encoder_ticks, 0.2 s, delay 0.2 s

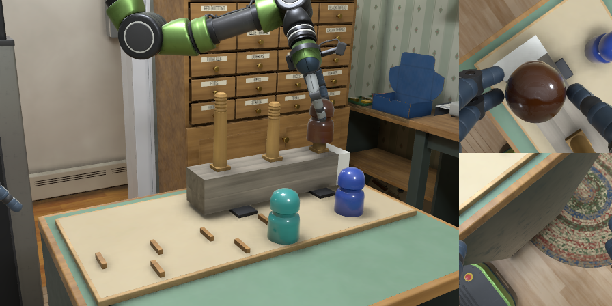R joints -11 4 91 48 -98 39, 515 -7 83, 39 43 -82, 80 -60 7, 126, tips 0 -75 146, 12 74 147, -12 74 147. L joints 54 25 84 40 -91 87, 492 664 186, 20 27 -94, 77 -63 -2, 58, tips 0 38 146, 12 -37 147, -12 -37 147. Torso joints 770. Base. Camera 1310 -27 433, -83 47 -32, 49 87 2
1928,2095,3079,2596,938,2487,126,0,-75,146,12,74,147,-12,74,147,2661,2330,3001,2504,1007,3036,58,0,38,146,12,-37,147,-12,-37,147,770,0,0,2048

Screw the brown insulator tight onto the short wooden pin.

1927,2095,3078,2596,939,2487,126,0,-75,146,12,74,147,-12,74,147,2521,2306,3035,1982,1300,3850,48,0,33,146,12,-32,147,-12,-32,147,770,0,0,2048
